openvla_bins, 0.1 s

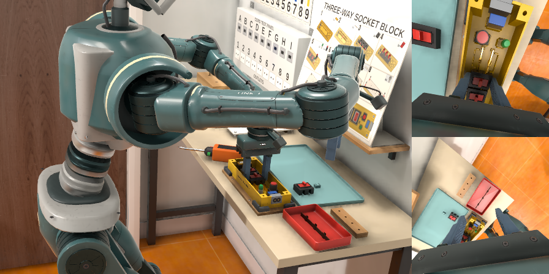R 291 26 1298, -6 92 39, -35 35 -87, 66. L 136 108 1555, -5 92 39, -94 8 -32, 43. Base. Camera 732, 6 -92 -39

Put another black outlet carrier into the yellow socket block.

128 128 128 128 128 128 154 128 129 129 128 128 128 73 128 128 128
